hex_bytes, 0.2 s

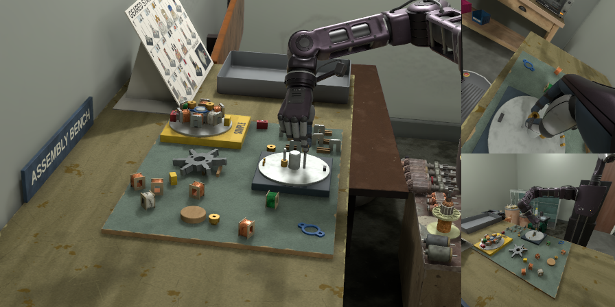R 172 647 1414, 18 98 -8, -35 -2 -94, 3, tips 13 27 105, 14 48 105, 6 38 54, -8 36 48, -18 34 44. Base. Camera 734, 1 43 90, 100 -3 0

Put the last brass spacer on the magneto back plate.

7F37F9845800800800FFF800800800800800800800800800800800800800800800800800800
